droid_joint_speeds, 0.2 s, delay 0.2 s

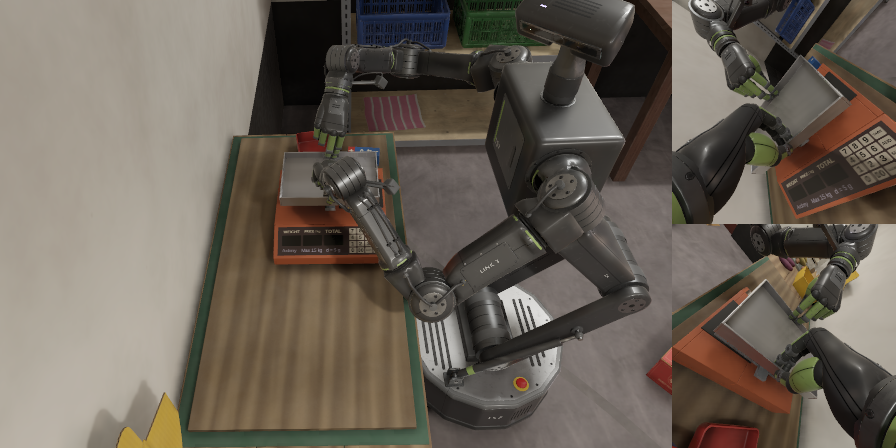R joints 66 43 -50 103 93 -74 -40, 490 -116 163, 25 8 -97, 3 99 10, 0, tips 15 39 124, 25 52 126, 6 52 125, -10 41 57, -21 40 52. L joints 53 16 -25 100 70 -97 -43, 493 43 162, 26 -11 -96, 3 99 -11, 0, tips 15 -42 124, 24 -55 125, 6 -56 125, -10 -40 59, -21 -40 53. Torso joints 351. Base. Camera 476 880 1012, 1 -66 -75, -100 2 -3

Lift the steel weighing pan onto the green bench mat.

[0.15, -0.58, -0.26, -0.10, -0.41, 0.10, 0.47, 1.00, 0.000, 0.000, 0.000, 0.000, 0.000, 0.000, 0.000, 0.000, 0.000, 0.000, 0.000, 0.000, 0.000, 0.000, 0.000, -0.08, 0.67, 0.15, 0.00, 0.57, 0.07, -0.30, 1.00, 0.000, -0.020, -0.011, 0.000, 0.005, 0.000, -0.002, 0.015, -0.005, 0.000, 0.000, 0.000, -0.002, -0.005, -0.010, -0.003, 0.000, 0.000, 0.00]
